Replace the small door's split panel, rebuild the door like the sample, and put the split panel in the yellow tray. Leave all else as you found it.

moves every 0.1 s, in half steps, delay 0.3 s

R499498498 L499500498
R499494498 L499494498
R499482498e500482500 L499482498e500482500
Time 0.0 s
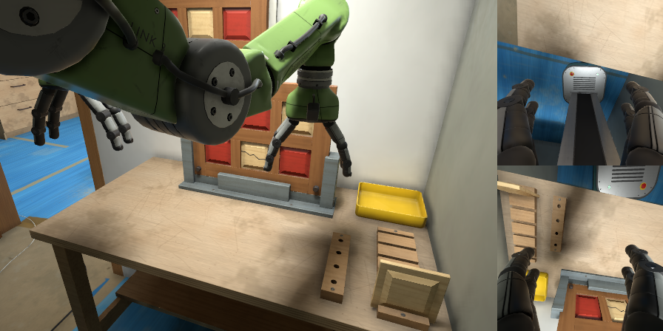C524 R528560392500600500401500514126t518426647i518574647m482574647r482426647e485513330 L426545386500600500599500486126t518574647i518426647m482426647r482574647e379509331

R499466498e500468500 L499466498e500468500
R499452498e500458500 L499452498e501460502
R497450499e500456500 L497450499e501458502
R499452498e500456500 L497454499e500456500
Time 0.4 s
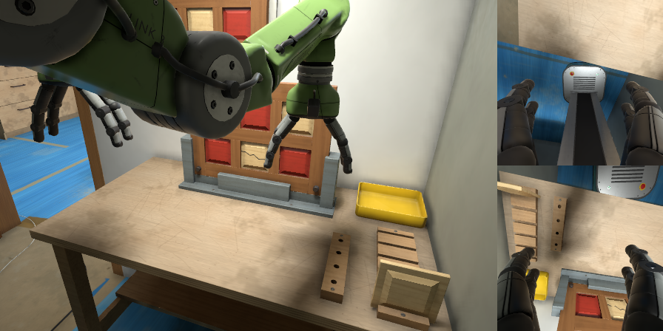C524 R528557392500600500401500514126t518426647i518574647m482574647r482426647e485511330 L426543386500600500599500486126t518574647i518426647m482426647r482574647e379507331

R499454498e500456500 L499454498e500458500
R499456498e500456500 L499456498e500458500
R499458498e500458500 L499458498e500458500
R499462498e500460500 L499462498e499458498
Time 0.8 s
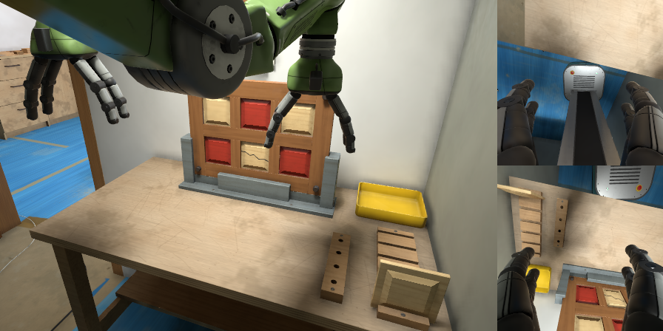C524 R528547392500600500401500514126t518426647i518574647m482574647r482426647e486502330 L426532386500600500599500486126t518574647i518426647m482426647r482574647e379498332

R499472498e499468498 L499474498e497466497
hold
hold
hold
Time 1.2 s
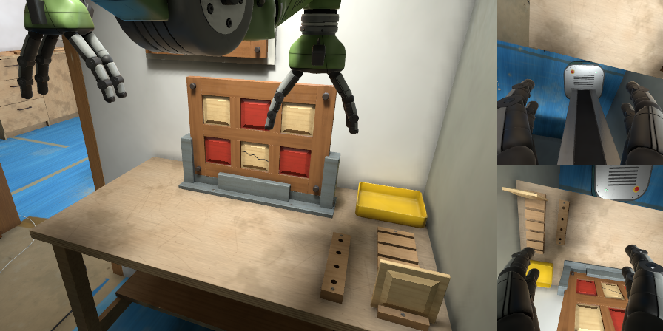C524 R528538392500600500401500514126t518426647i518574647m482574647r482426647e486493330 L426524387500600500599500486126t518574647i518426647m482426647r482574647e379488332

hold
hold
B502499498
B510497490
B522493476
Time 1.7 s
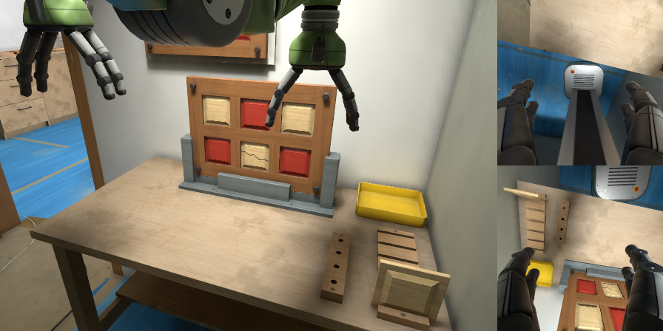C524 R528538392500600500401500514126t518426647i518574647m482574647r482426647e485491330 L426523387500600500599500486126t518574647i518426647m482426647r482574647e379486331

B534489463
B542486455
B545485453
B541486457
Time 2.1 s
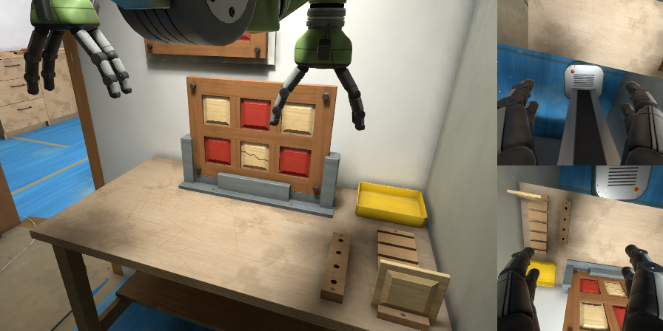C524 R532537391500600501402500517126t518426647i518574647m482574647r482426647e488491332 L429523389500600501598500482126t518574647i518426647m482426647r482574647e381486337

B531490467
B518494480
hold
hold
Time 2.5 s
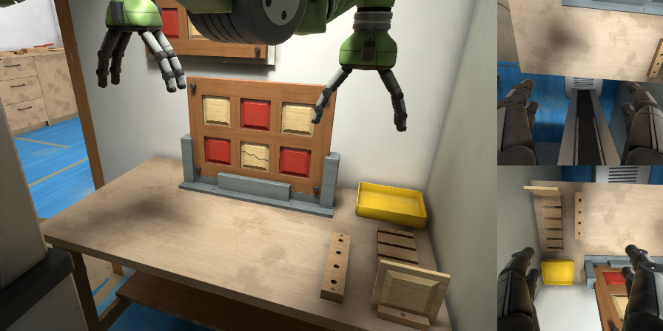C524 R553538396500600499405500530126t518426647i518574647m482574647r482426647e500491341 L451524408500600499595500469126t518574647i518426647m482426647r482574647e395486360

hold
hold
hold
hold
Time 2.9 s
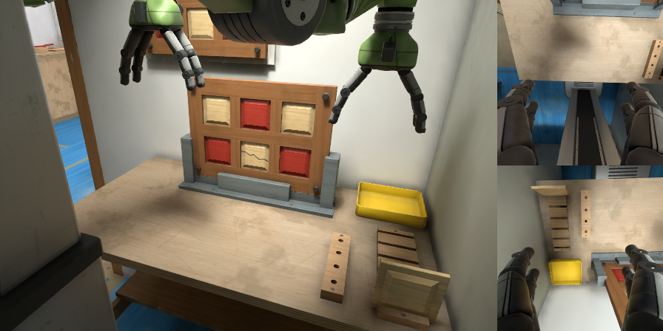C524 R557537393500600500406500534126t518426647i518574647m482574647r482426647e503491342 L456523408500600500594500466126t518574647i518426647m482426647r482574647e398486365

hold
hold
hold
hold
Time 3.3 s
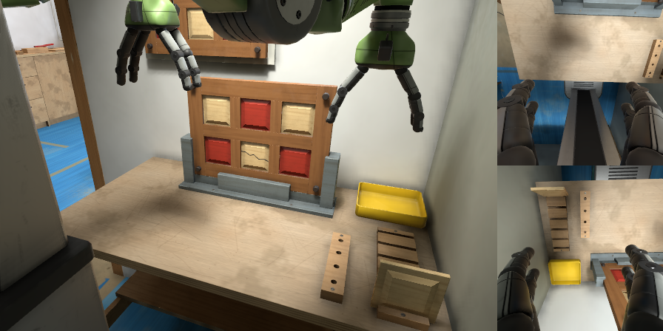C524 R558538394500600500406500534126t518426647i518574647m482574647r482426647e503491342 L456523410500600500594500466126t518574647i518426647m482426647r482574647e399486365

R497498514t500505500i500495500m500495500r500505500 L499504509500490500500t500495500i500505500m500505500r500495500
R502498536t500510500i500490500m500490500r500510500 L506510524500478500500t500489500i500511500m500511500r500489500
R502498556t500511500i500489500m500489500r500511500 L512514538500462500500t500488500i500512500m500512500r500488500
R494498570t500510500i500489500m500489500r500511500 L514518550500450500500t500491500i500511500m500511500r500489500
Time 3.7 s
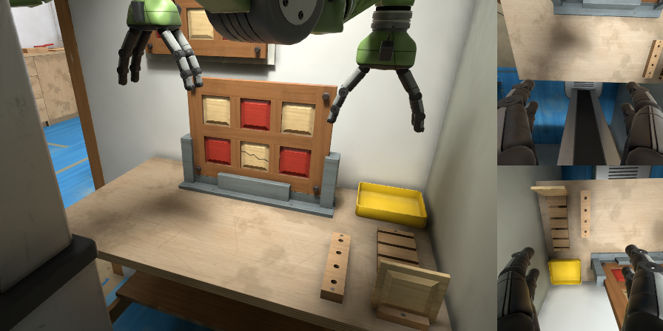C524 R558537394500600500406500534126t518426647i518574647m482574647r482426647e503491342 L456523409500600500594500466126t518574647i518426647m482426647r482574647e399486365

R475498569t500507500i500489500m500489500r500511500 L516522554500444500500t500494500i500511500m500511500r500489500
R454496560t500505500i500489500m500489500r500511500 L514522555502440499500t500495500i500511500m500511500r500489500
R436494550504500498500t500505500i500489500m500489500r500511500 L512520554502438499500t500495500i500511500m500511500r500489500e531514533
R430496544506502498500t500506500i500489500m500489500r500511500 L512520554502440499500t500493500i500511500m500511500r500489500e528502532
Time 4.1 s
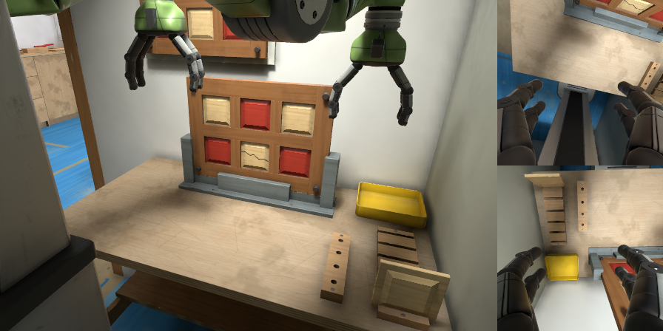C524 R557537407500600499406500534103t518440647i518559647m482559647r482440647e508491351 L459527419500600499600500497103t518560647i518441647m482441647r482559647e406491371

R442498548511500495500t500507500i500489500m500489500r500511500e491508504 L514520555502440499500t500492500i500511500m500511500r500489500e527502534
R465498551516500496500t500508500i500489500m500489500r500511500e493500503 L514520555502440499500t500492500i500511500m500511500r500488500e528506536
R484498546514500496500t500509500i500489500m500489500r500511500 L513520553502440499500t500491500i500512500m500512500r500488500
R495500535512500497500t500509500i500488500m500488500r500512500 L512518549502440499500t500491500i500512500m500512500r500488500
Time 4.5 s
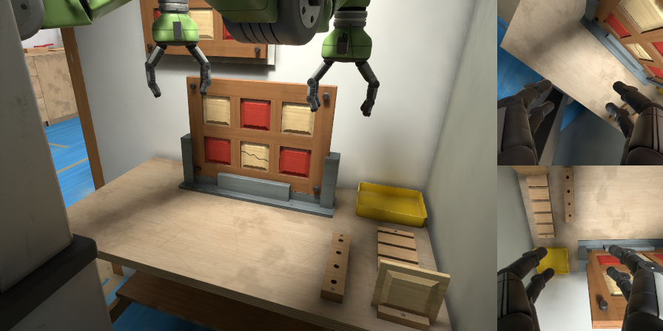C524 R546537418501600501406501534086t518446647i518548647m482548647r482452647e506492353 L462531430499600499593501537085t518554647i518453647m482453647r482547647e411492377

R497498519t500509500i500488500m500488500r500512500 L505512537502438499500t500491500i500512500m500512500r500488500
Rt500510500i500487500m500487500r500513500 L495506524502438499500t500490500i500513500m500513500r500487500
R498496496t500512499i500494499m500494499r500506499 L486502512502440499500t500488500i500506500m500506500r500494500
Rt500512499i500494499m500494499r500506499 L483500505502440499500t500488500i500506500m500506500r500494500e496504502
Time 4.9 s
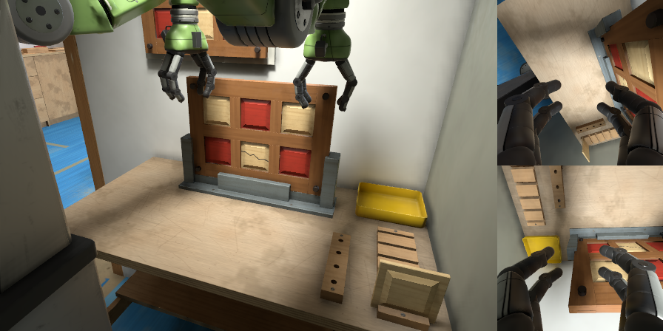C524 R541537428504599510406501534062t518457647i518534647m482534647r482466647e505493354 L465536441499600499567501574060t518543647i518466647m482466647r482533647e417495385

Rt500512500 L483498505502440499500t500488500e496498500
Rt500502500i500493499m500493499r500507499 L483498507500440500500t500493498i500514496m500514496r500487496e496500502
Rt500511496i500479493m500479493r500521493 L483500507500440500500t500498500i500501500m500501500r500499500e496500502
Rt500504500i500500501m500500501r500500501 L483500507500440500500t500498500e496498502
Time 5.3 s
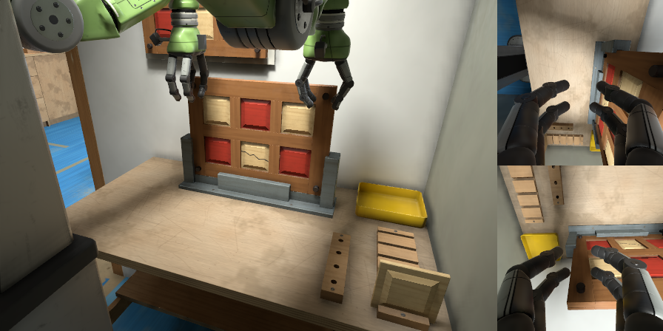C524 R541537428504599511406500534037t518471646i518523646m482523646r482477646e505493354 L463537446500600500527500596036t518529647i518477647m482477647r482523647e417497387

Rt500508498i500494498m500494498r500506498 L481500506501438502500e496496500
Rt500498502i500510503m500510503r500490503 L481498506501438502500e496500502
L483498507500440500500i500499500m500499500r500501500e497504503
L484498509501440497500e497502503
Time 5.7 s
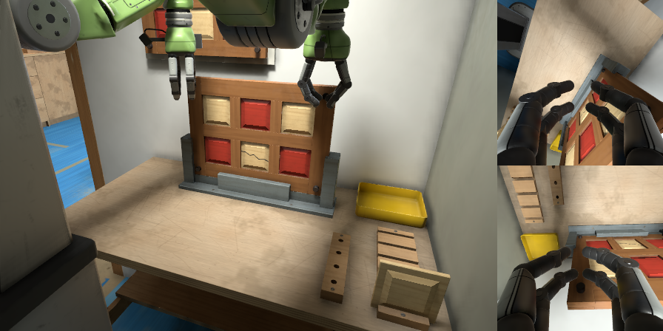C524 R541537429504599511406500534013t518481645i518510643m482510643r482490643e505493354 L460537447500600500482500598024t518522647i518482646m482482646r482518646e416497387

Re501498502 L489498515503440497500e498506505
L495500524507442495500
L499500533510442494500
L500498537512446493500
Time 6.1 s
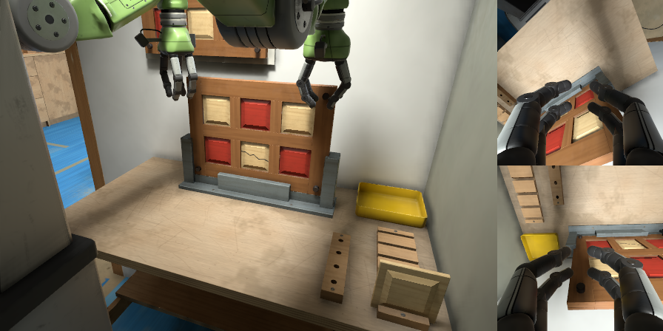C524 R541537428504599511406500534023t518480646i518519646m482519646r482481646e505493354 L456537449500600500440500580025t518520647i518480647m482480647r482520647e415497388

L502498530510458494500
L501498519507470495500
L499498507504484498500
L498498501502494499500
